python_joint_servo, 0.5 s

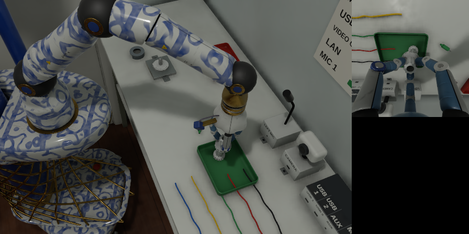R joints 9 38 -3 77 2 65 -97, 594 -101 111, 0 0 -100, 8 100 0, 24, tips 0 -20 146, 17 10 146, -17 10 146. Torso joints 463. Base. Camera 471 -611 888, -2 60 -80, 100 6 2
arm.servo_j([0.156, 0.660, -0.049, 1.350, 0.032, 1.131, -1.695])
arm.gripper.move(0.024)
arm.move_thumb(0.000, -0.020, 0.146)
arm.move_index(0.017, 0.010, 0.146)
arm.move_middle(-0.017, 0.010, 0.146)
torso.move(0.463)
base.move(0.000, 0.000, 0.000)

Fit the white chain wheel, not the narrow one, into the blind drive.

arm.servo_j([-0.036, 0.466, -0.029, 1.682, 0.018, 0.999, -1.487])
arm.gripper.move(0.009)
arm.move_thumb(0.000, -0.010, 0.141)
arm.move_index(0.006, 0.003, 0.140)
arm.move_middle(-0.003, 0.002, 0.139)
